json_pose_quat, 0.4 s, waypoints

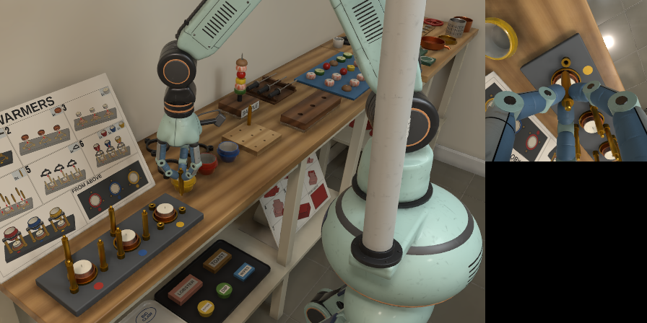R 347 235 132, -1 0 -100, -49 87 0, 7, tips 0 -10 145, 10 6 146, -11 6 146. Base. Camera -229 873 737, 45 -70 -55, -81 -58 6
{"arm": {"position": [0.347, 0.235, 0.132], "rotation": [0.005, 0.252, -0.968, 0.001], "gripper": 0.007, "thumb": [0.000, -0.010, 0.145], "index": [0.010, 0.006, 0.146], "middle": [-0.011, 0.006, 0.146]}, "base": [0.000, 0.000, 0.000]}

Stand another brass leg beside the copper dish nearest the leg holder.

{"arm": {"position": [0.344, 0.302, 0.107], "rotation": [0.004, 0.252, -0.968, -0.004], "gripper": 0.000, "thumb": [0.000, -0.001, 0.141], "index": [-0.002, -0.001, 0.139], "middle": [0.002, -0.001, 0.139]}}
